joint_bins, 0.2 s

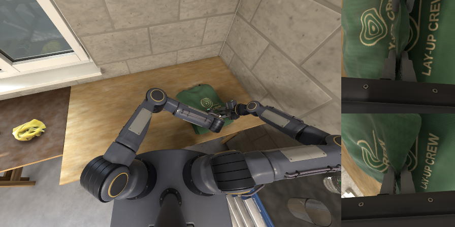R joints 84 62 59 103 -46 33 -129, 445 -348 860, 41 50 -76, -77 -26 -58, 7. L joints -24 102 55 80 -132 80 40, 419 -268 857, 63 -14 -76, -76 -26 -59, 7. Torso joints 588. Base. Head -2 61. Camera 38 -6 1584, 48 -2 -88, -4 -100 0

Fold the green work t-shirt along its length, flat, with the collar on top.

134 124 125 133 127 129 128 14 125 132 131 129 130 129 133 9 128 128 128 128 128 128
